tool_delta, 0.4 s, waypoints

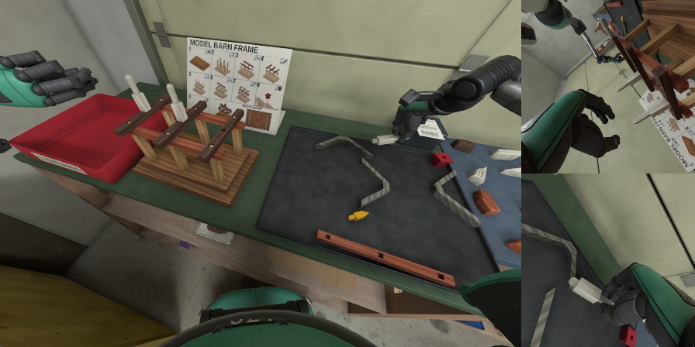R 421 332 413, 19 98 -7, 3 6 100, 5, tips 14 37 124, 21 57 127, 5 57 125, -10 40 66, -21 39 60. L -359 151 369, 42 1 91, -91 -1 42, 27, tips 15 -26 125, 24 -68 126, 6 -68 125, -10 -40 67, -22 -39 59. Base. Camera 448, 1 78 62, 100 -1 0

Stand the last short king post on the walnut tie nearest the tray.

R604539420501476445495t500513496i500494498m500495498r500500500l500500500 L500500500500500500501t500500500i500500500m499500500r500500500l500500500 B500500500
